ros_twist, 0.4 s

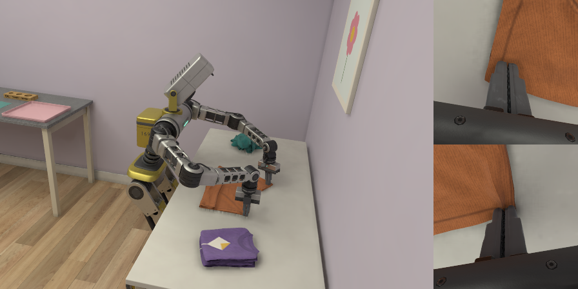R 483 -264 795, 0 0 -100, 100 -1 0, 2. L 571 50 795, 10 -4 -99, -85 52 -10, 1. Base. Camera 514 -1608 1735, -13 90 -41, 98 18 8

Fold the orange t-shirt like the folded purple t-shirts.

right_twist: {linear: {x: 0.000, y: 0.000, z: 0.000}, angular: {x: 0.00, y: 0.00, z: 0.00}}
right_gripper: {position: 0.000}
left_twist: {linear: {x: 0.001, y: -0.001, z: 0.024}, angular: {x: 0.06, y: 0.10, z: -0.01}}
left_gripper: {position: 0.005}
cmd_vel: {linear: {x: 0.000, y: 0.000}, angular: {z: 0.000}}
